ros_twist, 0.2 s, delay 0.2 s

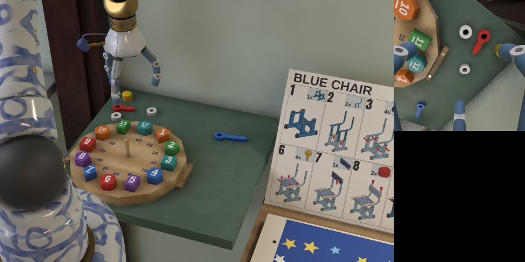R 591 77 101, -2 -1 -100, 100 1 -2, 110, tips 0 -65 147, 53 30 147, -53 31 147. Base. Camera -544 -453 935, 75 24 -62, 30 -95 0

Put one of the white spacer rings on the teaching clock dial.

twist: {linear: {x: -0.012, y: 0.049, z: -0.001}, angular: {x: -0.01, y: 0.03, z: -0.04}}
gripper: {position: 0.081}
thumb: {thumb_x: 0.000, thumb_y: 0.025, thumb_z: -0.005}
index: {index_x: -0.027, index_y: -0.014, index_z: -0.005}
middle: {middle_x: 0.028, middle_y: -0.017, middle_z: -0.005}
cmd_vel: {linear: {x: 0.000, y: 0.000}, angular: {z: 0.00}}
